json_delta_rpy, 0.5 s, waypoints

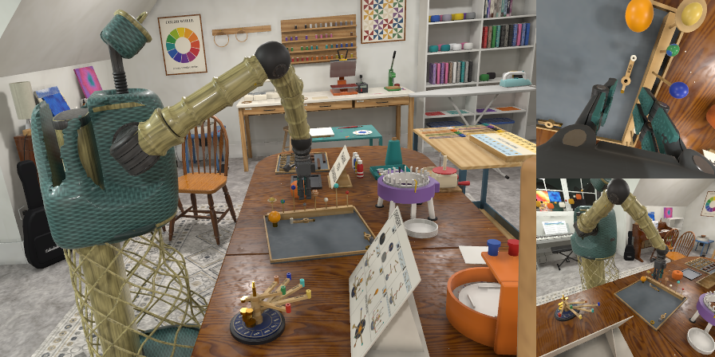R 707 -13 900, 0 0 -100, 23 97 0, 38. Base. Camera 132 -1646 1560, 24 92 -32, 96 -27 -8

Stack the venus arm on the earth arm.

{"arm": {"position": {"x": 2.1, "y": 1.0, "z": -113.1}, "rotation": {"roll": -0.3, "pitch": -0.4, "yaw": -0.5}}, "base": {"forward": 0.0, "left": 0.1, "turn_left": 0.0}}
